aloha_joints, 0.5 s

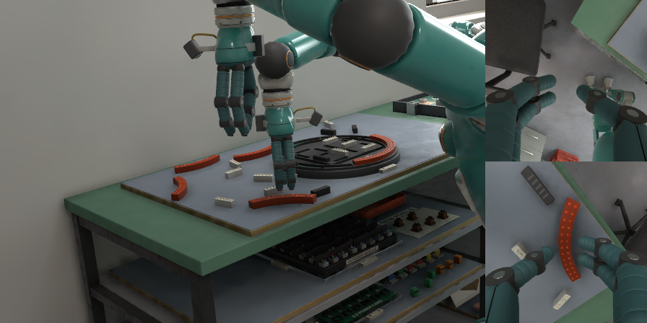R joints 126 30 -80 86 101 -84 -28, 472 88 63, -3 7 -100, -36 93 7, 27, tips 0 -23 146, 12 22 147, -12 22 146. L joints 150 95 -95 105 -66 106 -49, 450 345 239, 1 5 -100, 0 -100 -5, 24, tips 0 21 145, 12 -20 146, -12 -20 146. Torso joints 353. Base. Camera 85 1278 463, 35 -89 -27, -93 -34 -9
[2.618, 1.660, -1.651, 1.825, -1.158, 1.847, -0.854, 0.19, 0.000, 0.021, 0.145, 0.012, -0.020, 0.146, -0.012, -0.020, 0.146, 2.206, 0.530, -1.396, 1.504, 1.770, -1.461, -0.492, 0.22, 0.000, -0.023, 0.146, 0.012, 0.022, 0.147, -0.012, 0.022, 0.146, 0.353, 0.000, 0.000, 0.000]

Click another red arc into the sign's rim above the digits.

[2.618, 1.660, -1.651, 1.826, -1.158, 1.847, -0.854, 0.19, 0.000, 0.021, 0.145, 0.012, -0.020, 0.146, -0.012, -0.020, 0.146, 2.175, 0.516, -1.410, 1.482, 1.741, -1.441, -0.517, 0.22, 0.000, -0.023, 0.146, 0.012, 0.021, 0.147, -0.012, 0.022, 0.146, 0.353, 0.000, 0.000, 0.000]
